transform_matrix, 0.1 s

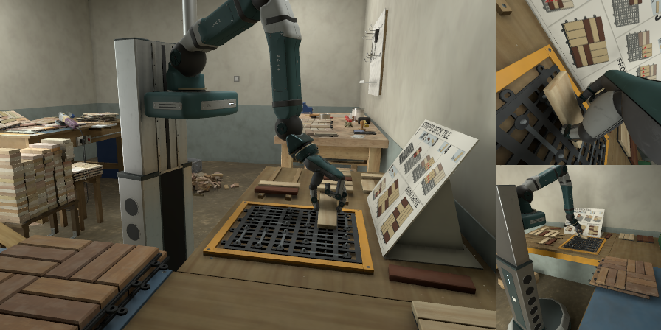R 558 -72 53, 9 -31 -95, 97 26 1, 26, tips 15 19 124, 16 75 125, 6 45 64. Base. Camera 803 -958 366, -47 86 -22, 88 48 0
matrix: -0.246 0.965 0.089 0.558 0.914 0.262 -0.309 -0.072 -0.322 0.005 -0.947 0.053; gripper: 0.026; thumb: 0.015 0.019 0.124; index: 0.016 0.075 0.125; middle: 0.006 0.045 0.064
base: 0.000 0.000 0.000

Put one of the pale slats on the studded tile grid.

matrix: -0.244 0.966 0.088 0.557 0.914 0.259 -0.312 -0.072 -0.325 0.004 -0.946 0.051; gripper: 0.011; thumb: 0.016 0.032 0.122; index: 0.017 0.061 0.123; middle: 0.006 0.045 0.063
